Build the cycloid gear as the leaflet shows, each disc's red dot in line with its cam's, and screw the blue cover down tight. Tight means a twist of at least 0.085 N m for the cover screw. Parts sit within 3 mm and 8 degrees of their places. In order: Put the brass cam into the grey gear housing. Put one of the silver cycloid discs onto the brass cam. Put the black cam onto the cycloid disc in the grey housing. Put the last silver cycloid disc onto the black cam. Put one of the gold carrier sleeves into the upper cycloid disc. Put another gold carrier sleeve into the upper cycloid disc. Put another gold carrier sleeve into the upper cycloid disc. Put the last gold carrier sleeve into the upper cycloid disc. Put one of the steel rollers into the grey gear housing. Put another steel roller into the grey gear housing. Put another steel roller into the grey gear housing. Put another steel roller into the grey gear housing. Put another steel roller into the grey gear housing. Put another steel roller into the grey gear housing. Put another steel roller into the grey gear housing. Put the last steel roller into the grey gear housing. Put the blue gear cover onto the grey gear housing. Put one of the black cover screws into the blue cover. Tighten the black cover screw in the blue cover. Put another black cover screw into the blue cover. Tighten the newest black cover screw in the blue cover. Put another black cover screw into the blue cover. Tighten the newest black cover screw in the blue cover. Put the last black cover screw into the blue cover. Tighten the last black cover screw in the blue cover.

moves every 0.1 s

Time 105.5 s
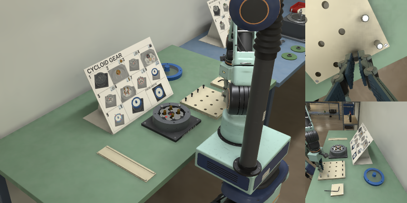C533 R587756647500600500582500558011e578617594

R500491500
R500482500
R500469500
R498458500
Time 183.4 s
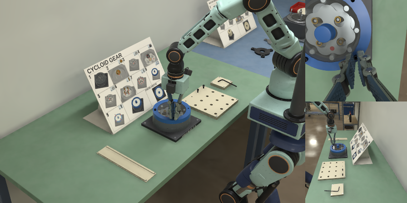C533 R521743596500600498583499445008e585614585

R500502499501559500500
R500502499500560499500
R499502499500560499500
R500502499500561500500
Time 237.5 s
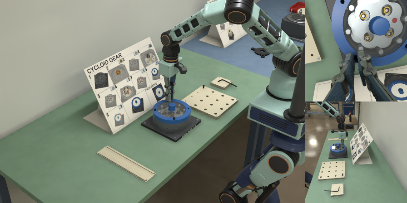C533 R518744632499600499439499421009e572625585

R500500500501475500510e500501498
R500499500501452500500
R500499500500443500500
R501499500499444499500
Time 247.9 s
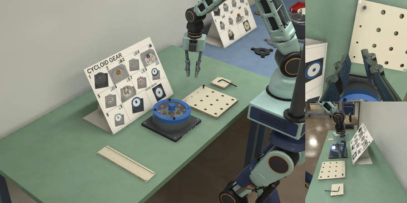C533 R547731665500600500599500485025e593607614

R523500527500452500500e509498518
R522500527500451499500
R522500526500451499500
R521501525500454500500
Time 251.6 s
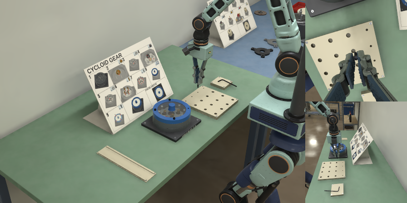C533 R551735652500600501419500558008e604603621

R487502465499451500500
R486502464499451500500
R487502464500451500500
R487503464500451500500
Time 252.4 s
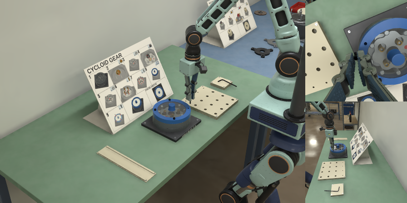C533 R539737622500600501433501426008e600604618

R494501483500476500500
R497501491499487500500
R499501496499495500500
hold
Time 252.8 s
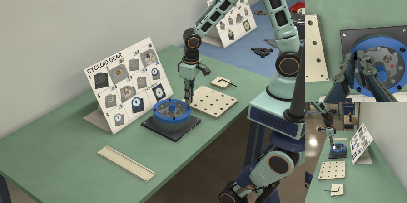C533 R538738617500600501452501412008e598605618

hold
hold
R499503500
R499506500500500501500
R500506500
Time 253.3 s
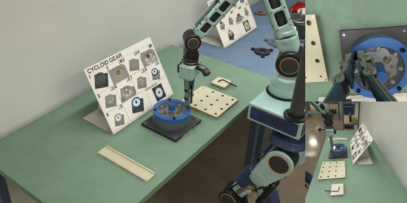C533 R537739617500600501452501412008e597606619

hold
R500500500
hold
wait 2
R500504500500479500500
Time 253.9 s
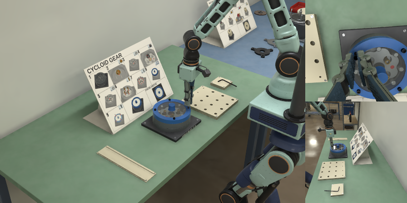C533 R537740617500600501452500412008e597606619

R500507500500460500500
R500507500500460500500
R501506499500467500500e497506522
R501505499500470500500e498511540
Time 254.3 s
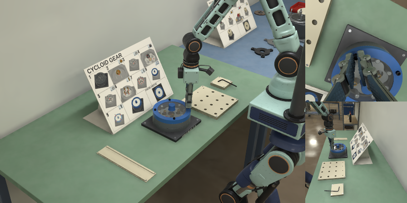C533 R538743616500600501505501400008e595608625

R500503500499476500500e500513543
R499502500499484500500e500512533
R499502499500508500500
R499502500500538500500
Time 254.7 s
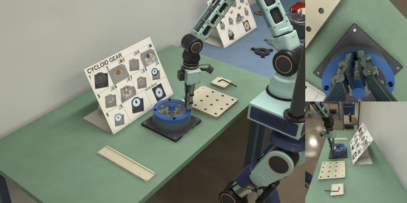C533 R538744617500600500522500402008e595612638

R499501500500555500500
R499501500500559500500
R500501500500559500500
R500501500500561500500
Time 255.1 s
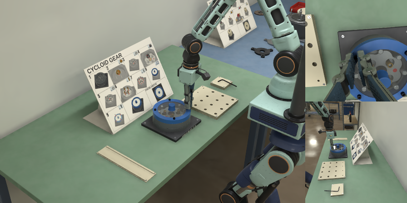C533 R538744617500600500442500419008e595609630

R500501500500560499500
R500501500500559499500
R500501500500560500500
R500501500500561500500
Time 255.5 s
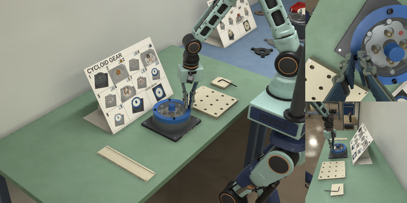C533 R538744617500600500400500494008e594608623

R500501500500561500500
R500501499500560499500
R500501499500559499500
R500501499500559500500
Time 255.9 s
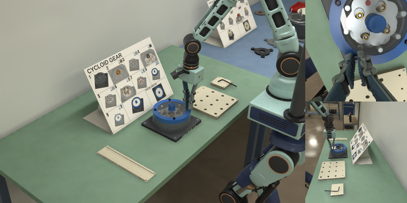C533 R538744617500600500434500575008e594607617

R500501499500559500500
R500501499500561500500
R500501499500560499500
R500501499499560499500
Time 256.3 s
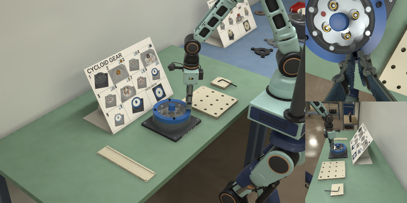C533 R538744616500600500516500599008e593607611

R500501499499560500500
R500501499500559500500
R500501499500559500500
R500501499500560499500
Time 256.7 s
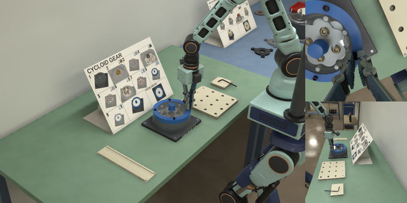C533 R538744616500600499587501549008e593607605

R500501499500559499500
R499501499500560500500
R500501499500559500500
R499501499500559500500
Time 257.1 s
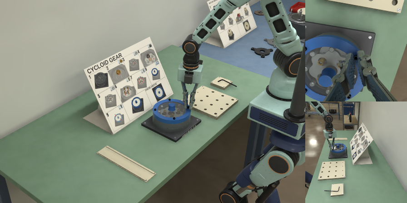C533 R537744616500600499593500463008e592607599

R499501499500559500500
R499501499500560500500
R499501499500560499500
R499502499500559500500
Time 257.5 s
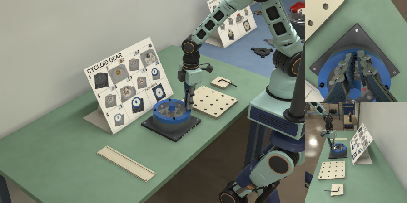C533 R537744616500600499529499404008e591609592

R500502499500559500500
R500502500500558500500e494513464
R500502500500541499500e493515464
R499502499501517500500
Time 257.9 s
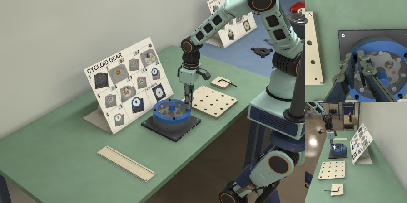C533 R537744616499600499453499412008e589613581

R499502499500504500500
hold
R499502499500498500511
R500501499500482500500e499502496
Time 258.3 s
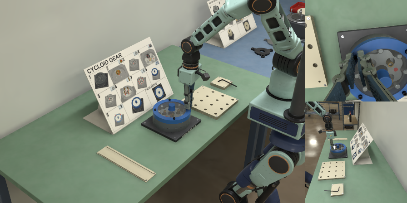C533 R537744616499600499450499414008e589613580

R501500500500459500500
R501501501501445500500
R501500501500443500500
R500499500500444500500
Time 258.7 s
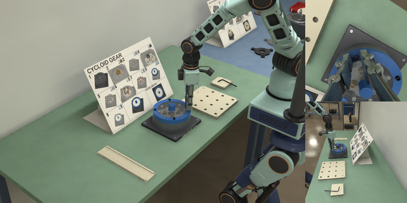C533 R538744616500600499517500402019e590611584

R500499500500443500500
R500500500500445500500
R500500500500445500500
R500500500500443500500
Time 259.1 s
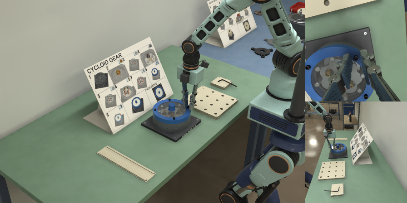C533 R538744616500600500585500447019e591609593

R500500500500444500500
R500500500500444500500
R500500500500444500500
R500500500500445499500
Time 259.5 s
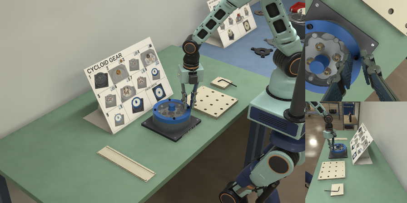C533 R538744616499600500596501529019e592607600

R500500500500444499500
R500500500500443500500
R500500501499444500500
R500500500500445500500
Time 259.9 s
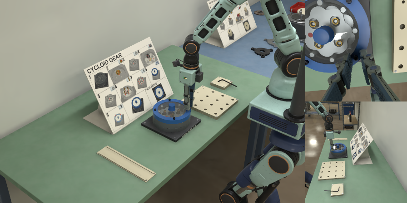C533 R538744616500600500543500590019e593607606

R500500500500444500500
R501500500500444500500
R500500500500445500500e500500509
R500500500500444500500
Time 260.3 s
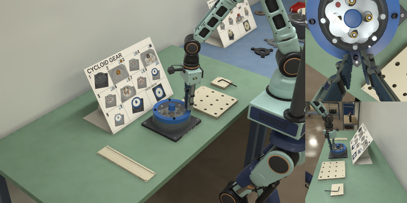C533 R538744617500600500462500592019e593606611

R500500500500444499500
R500500500500445499500
R499500500500444500500
R500500500500443500500
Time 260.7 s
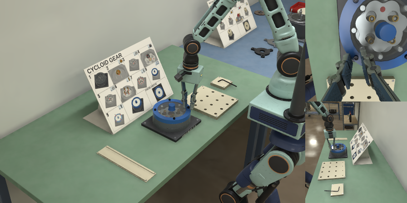C533 R538744617500600501405500532019e594607616

R500500500500445500500
R500501500500444500500
R500501500499445500500e501502511
R500500500499445500500
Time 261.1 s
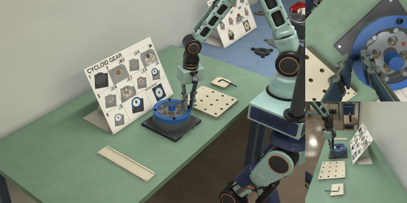C533 R538744617500600501413501451019e594608622

R500500499500445500500
R501500500500444500500
R501500500500444500500
R500501500500444500500
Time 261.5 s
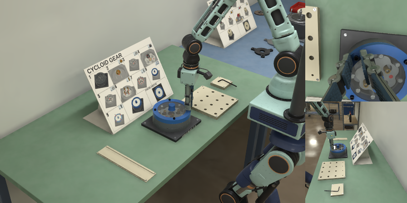C533 R538744617500600501477501403019e595609628

R500501499500445500500e501512536
R500500500499462500500e502513537
R499499502499483500500
hold
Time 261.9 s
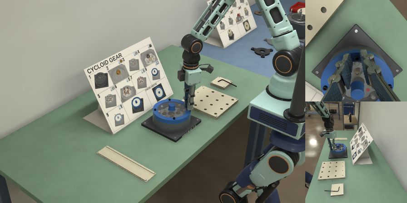C533 R538744617501600501533500406019e595613640

R500500498500500500500
R500500500500501500481
hold
R500500500500500500500
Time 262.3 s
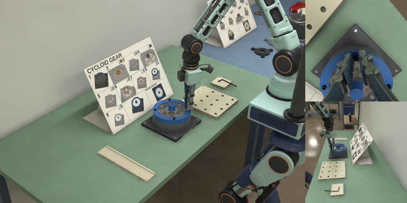C533 R538744617501600501533501406009e595613639

hold
R500500500500501500500
R500500500500517500500e501501503
R500500500500540500500
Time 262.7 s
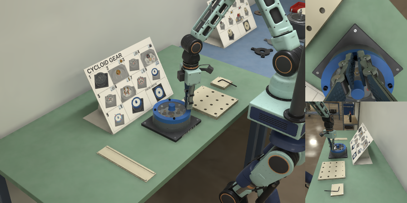C533 R538744617501600501524501403008e595613640

R500500500500555500500
R500501499500560500500
R500500500501559500500
R500500500500560500500
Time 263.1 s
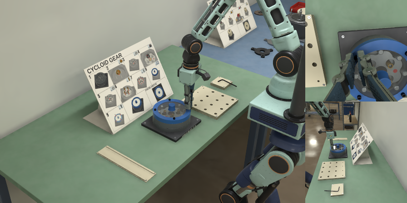C533 R538744617500600500442501418008e595610632

R500500500500560500500
R500500500500560500500
R500500500501560499500
R500500500500560499500
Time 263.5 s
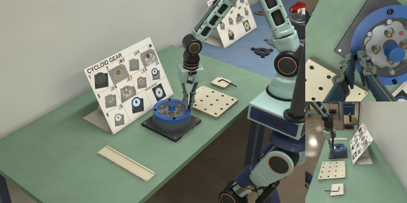C533 R538744617500600500400500494008e594608625

R500500500500559500500
R500500500500560500500
R500500500500559500500
R500500500500559500500
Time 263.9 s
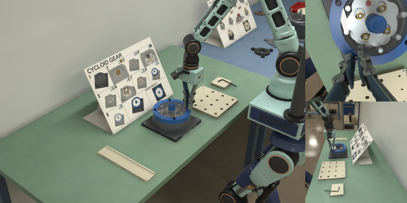C533 R538744617500600500433500574008e594607618

R500500500500559500500
R500500500500559499500
R500500500500561499500
R500500500500560500500
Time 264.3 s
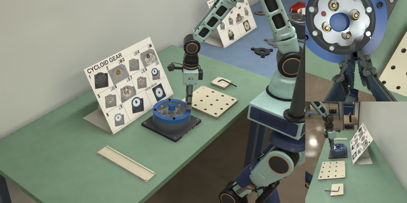C533 R538744616500600500515500599008e593607613

R500500500501560500500
R500500500500559500500
R500500500500559500500
R500500500500560500500
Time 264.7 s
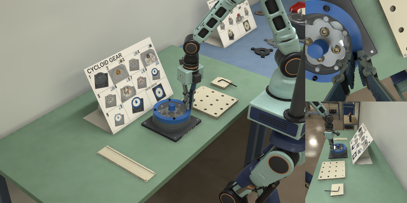C533 R538744616500600500587500549008e593607607

R500500500500559500500
R500500500500560500500
R500500500500560500500
R500500500500560500500
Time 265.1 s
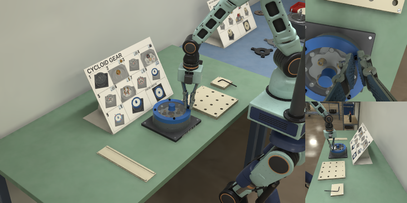C533 R538744616500600499593500463008e592607601

R500501500500559500500
R500501500500560499500e496504479
R500501500500560499500
R500501499501560499500
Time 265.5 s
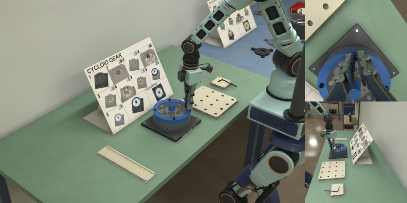C533 R537744616500600499530499405008e591609593

R501501500501560500500
R501502500501560500500e494513463
R500501500500541500500e494515462
R500501500501517499500
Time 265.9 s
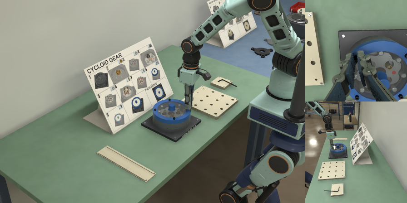C533 R537744616499600499453498412008e590613581

hold
hold
R500500500500476500511e500499501
R501500500500452500500
